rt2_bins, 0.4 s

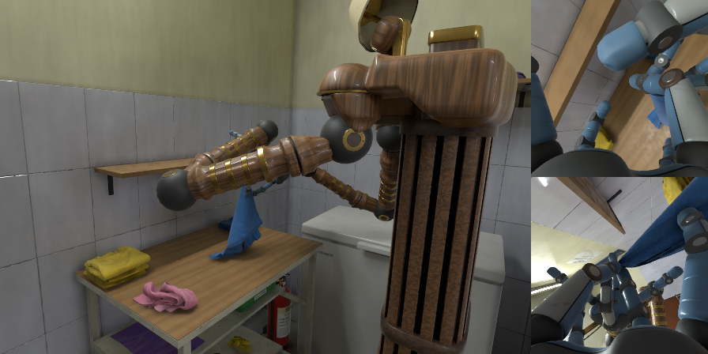R 619 -64 383, 54 84 0, -83 53 -17, 0, tips 0 -10 181, 116 0 177, 0 7 183, -116 0 177. L 650 -7 412, 77 -35 -53, -41 -91 0, 50, tips 0 35 179, 146 0 157, 0 -35 179, -146 0 157. Base. Camera -207 993 592, 57 -80 -17, -81 -58 3

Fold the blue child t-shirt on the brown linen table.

0 133 118 132 115 136 134 255 128 128 128 128 128 128 128 128 128 128 128 128 122 141 127 129 128 105 190 128 128 128 128 128 128 128 128 128 128 128 128 128 128 128
